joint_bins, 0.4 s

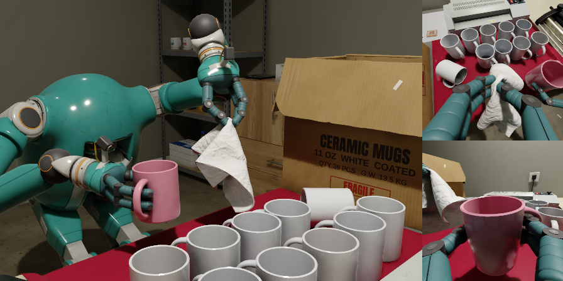R joints 66 60 -10 110 -142 36 -64, 722 -207 118, 90 42 -8, 42 -91 0, 72, tips 0 -43 145, 12 46 146, -12 46 147. L joints 137 34 -49 61 -117 89 -59, 730 -27 223, 59 -23 -77, -37 -93 -1, 0, tips 0 11 146, 12 -3 147, -12 -2 147. Torso joints 217. Camera 1337 -632 394, -72 65 -24, 67 74 -1

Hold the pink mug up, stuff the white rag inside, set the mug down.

152 107 101 120 134 114 115 116 128 128 128 128 128 128 128 128 128 157 130 133 106 142 154 113 0 128 128 128 128 128 128 128 128 128 128
